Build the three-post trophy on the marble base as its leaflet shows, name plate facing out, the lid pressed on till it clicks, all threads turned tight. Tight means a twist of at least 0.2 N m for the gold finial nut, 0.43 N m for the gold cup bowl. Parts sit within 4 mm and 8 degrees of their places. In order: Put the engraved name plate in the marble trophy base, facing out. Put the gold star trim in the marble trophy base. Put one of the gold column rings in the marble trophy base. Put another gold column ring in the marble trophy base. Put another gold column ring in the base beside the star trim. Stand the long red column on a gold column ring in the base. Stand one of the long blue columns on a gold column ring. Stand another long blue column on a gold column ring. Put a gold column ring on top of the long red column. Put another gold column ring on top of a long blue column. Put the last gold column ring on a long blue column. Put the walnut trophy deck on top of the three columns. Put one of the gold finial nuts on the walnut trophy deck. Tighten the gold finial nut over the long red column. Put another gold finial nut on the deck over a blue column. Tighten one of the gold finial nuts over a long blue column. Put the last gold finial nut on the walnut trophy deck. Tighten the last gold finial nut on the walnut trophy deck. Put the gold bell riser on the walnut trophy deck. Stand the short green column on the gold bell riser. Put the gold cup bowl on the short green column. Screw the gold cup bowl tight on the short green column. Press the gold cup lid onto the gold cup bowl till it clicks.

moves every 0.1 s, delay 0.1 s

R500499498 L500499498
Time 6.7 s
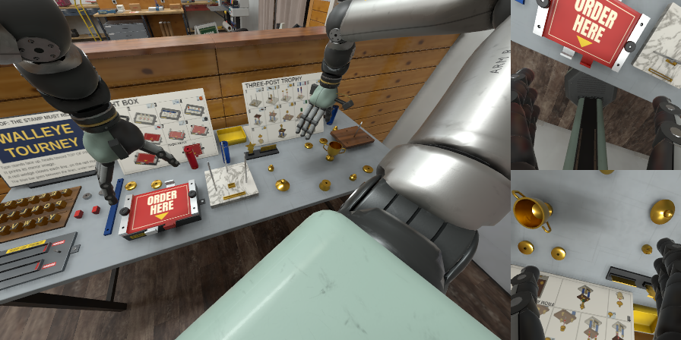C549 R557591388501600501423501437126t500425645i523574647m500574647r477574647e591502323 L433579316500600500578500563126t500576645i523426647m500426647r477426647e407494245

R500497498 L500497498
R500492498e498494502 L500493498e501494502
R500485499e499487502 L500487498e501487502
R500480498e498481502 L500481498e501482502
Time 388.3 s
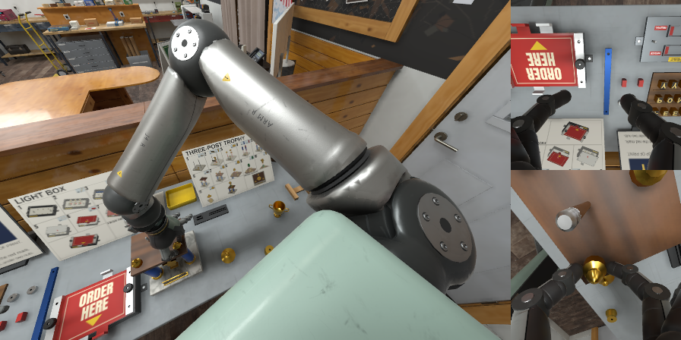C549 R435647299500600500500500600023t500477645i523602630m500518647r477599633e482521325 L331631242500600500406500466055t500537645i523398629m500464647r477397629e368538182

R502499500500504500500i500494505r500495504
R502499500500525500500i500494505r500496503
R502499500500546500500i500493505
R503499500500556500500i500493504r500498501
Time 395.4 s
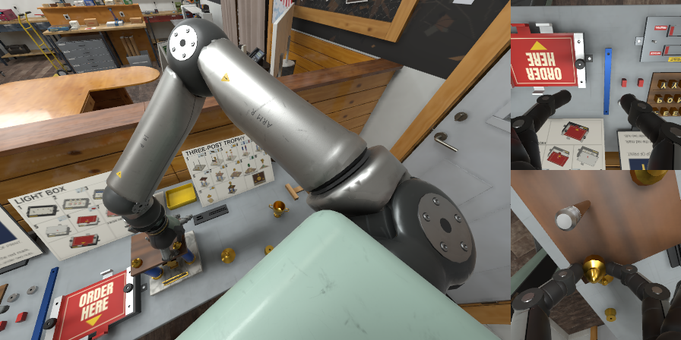C549 R435647300500600500507500600021t500478645i523597634m500517646r477595636e482522326 L331631242500600500406500466055t500537644i523398629m500464647r477397629e368538182

R502499500500547500500i500493505r500494504
R502499500500552500500i500493505
R502499500500552500500i500493504
R502499500500551499500i500493504
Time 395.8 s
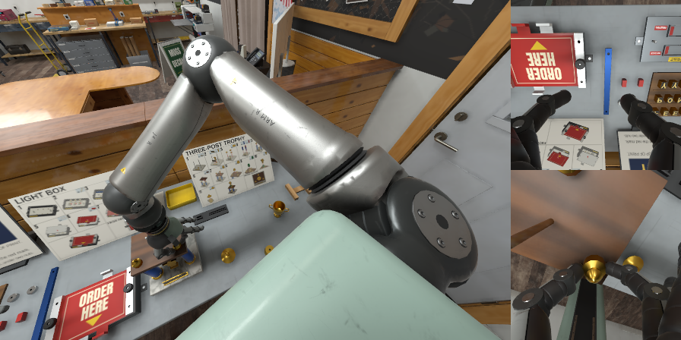C549 R435647299499600500573501569021t500478645i523589640m500517646r477585642e484528331 L331631242500600500406500466055t500537644i523398629m500464647r477397629e368538182

R502499500500553499500
R502499500500552500500i500494503e502513506
R502499500500552500500
R502499500500552500500i500495502r500504497
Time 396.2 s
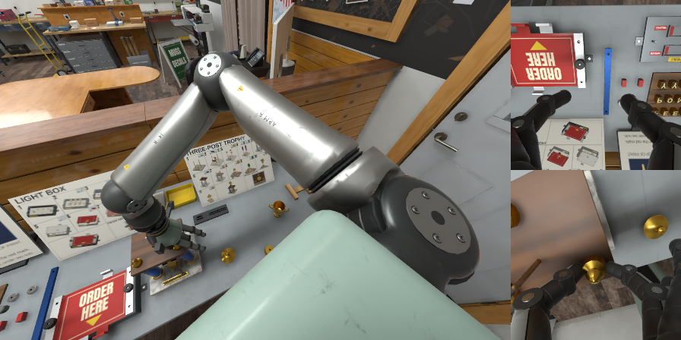C549 R435647299499600500600501506021t500478645i523583643m500517646r477584643e486533334 L331631242500600500406500466055t500537645i523398629m500464647r477397629e368538182

R502499499500552499500i500496502
R502499499500551499500
R502499500500551500500e501512503
R502499500500553500500
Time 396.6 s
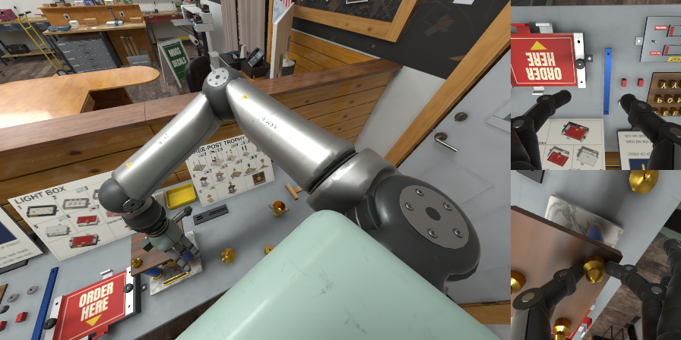C549 R435647299500600500574500433021t500478645i523579645m500517646r477584643e487540337 L331631242500600500406500466055t500537645i523398629m500464647r477397629e368538182

R502499499500553499500
R502498499500552499500
R502499499500552500500e498503498
R502499500500552500500e499498499
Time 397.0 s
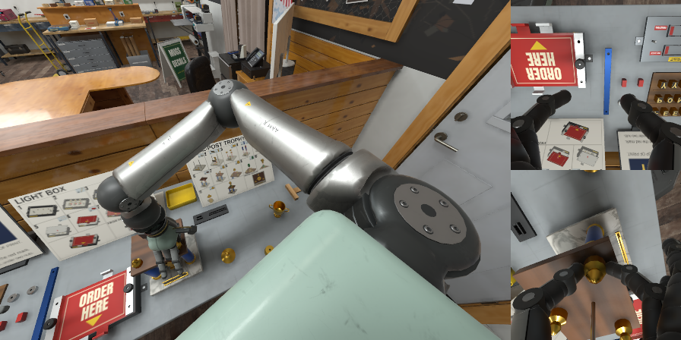C549 R435647299500600500493500400021t500479645i523578645m500517646r477584643e488545339 L331631242500600500406500466055t500537644i523398629m500464647r477397629e368538181

R502498500500552500500e499500499
R502499500500552500500e498499498
R502499500500540500500
R502498499500519500500
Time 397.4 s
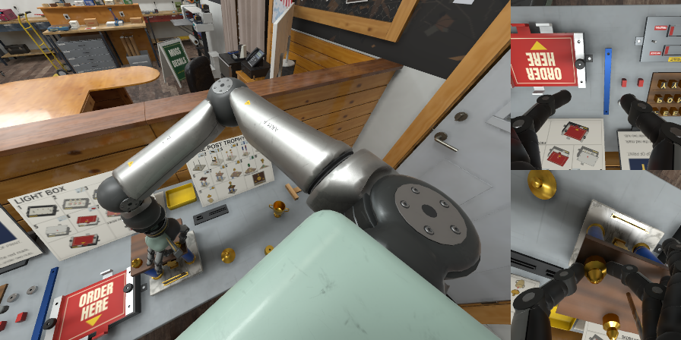C549 R435647299500600500433500426021t500479645i523578645m500518646r477584643e488545339 L331631242500600500406500466055t500537645i523398629m500464647r477397629e368538181

hold
hold
hold
R502499499500495500500t500505498m500492497r500503498
R502499499500487500500t500501500m500499500r500501500
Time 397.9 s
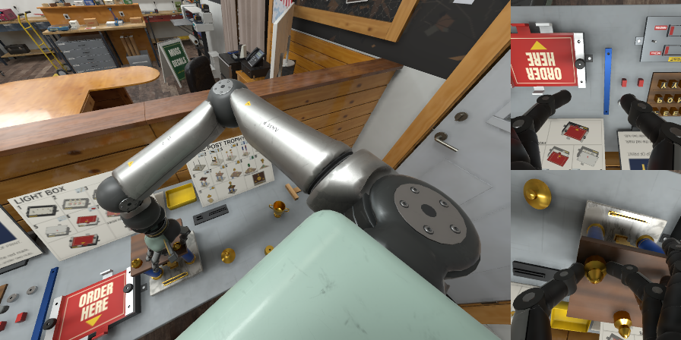C549 R435647299500600500427500432021t500479645i523578645m500518646r477584643e488546339 L331631242500600500406500466055t500537644i523398629m500464647r477397629e368538181

R502498499500469500500t500499500m500501500
R503499499500452500500e496486495
R502499500500445501500t500499500m500501500
R502499500500442501500t500499500i500502499m500501500
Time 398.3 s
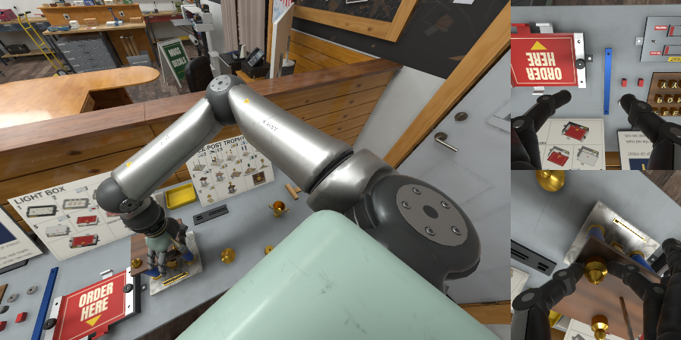C549 R435647299500600500472500404025t500477645i523578645m500520647r477584643e487541337 L331631242500600500406500466055t500537644i523398629m500464647r477397629e368538181

R502499500500443500500t500497500i500504498m500503500r500503498e495484492
R501499500500444500500i500504498
R502499500500443500500r500502499
R502499500500443501500t500500499i500511493r500509494e496484491
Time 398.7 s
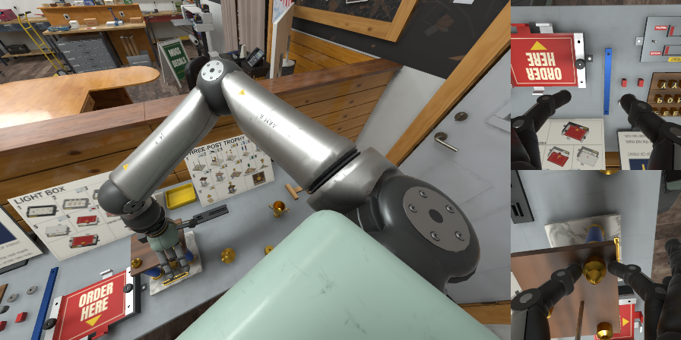C549 R435647299500600500556500417030t500475645i523581644m500522647r477586642e485534334 L331631242500600500406500466055t500537644i523398629m500464647r477397629e368538181

R502499501500443501500t500501500i500514492m500501500r500510493
R502499501500442500500i500513491r500507495
R502499501500443500500i500511492r500505496
R501499501500443501500r500505496e494484487
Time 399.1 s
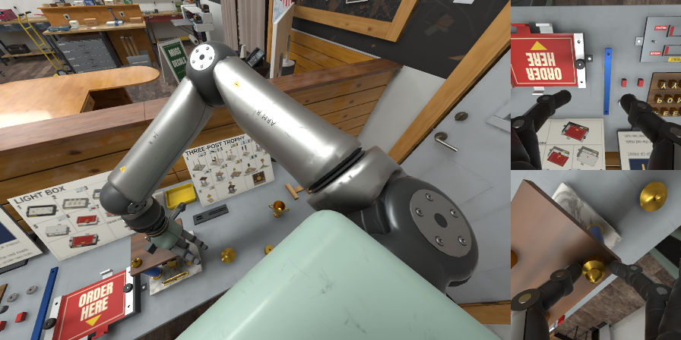C549 R435646299500600500598500478030t500475645i523595636m500523647r477595636e484528331 L331630242500600500406500466055t500537645i523398629m500464647r477397629e368538182

R502500500500444501500i500508493
R501499500500444501500
R501499500500444500500i500504496r500504496e497495493
R502499500500442500500i500504496r500504497e498498496
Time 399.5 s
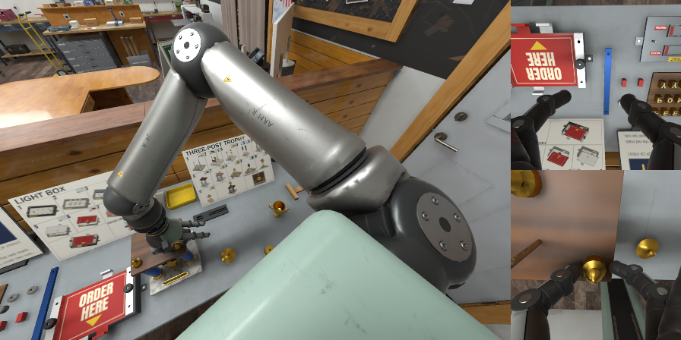C549 R435647299499600500573500568030t500475645i523600632m500523647r477599632e482521325 L331631242500600500406500466055t500537645i523398629m500464647r477397629e368538182

R501499501500442500500e499500499
R501499501500447500500i500502498r500504496e498500498
R501500500500467500500r500502498
R501499500500489501500
